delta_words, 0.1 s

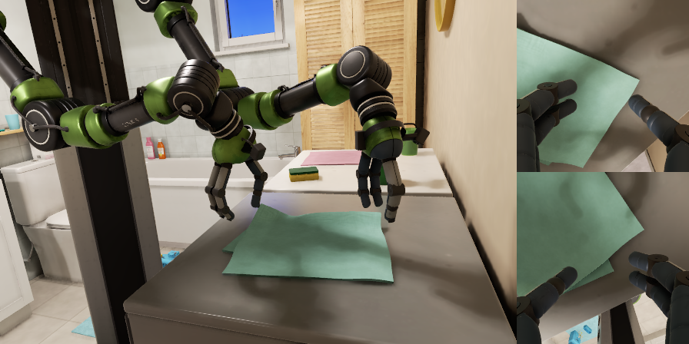R -54 232 665, 0 100 0, -75 0 -66, 54, tips 0 -36 145, 12 35 147, -12 35 147. L 192 230 602, -1 100 0, 10 0 -99, 55, tips 0 37 146, 12 -35 147, -12 -35 146. Camera 1191, -2 25 97, 100 9 0

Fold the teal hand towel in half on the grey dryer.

R left 17 down 2 near 63 cw 11 open 1t500500500i500500500m500500500 L left 9 down 2 near 55 ccw 7 open 1t500500500i500500500m500500500
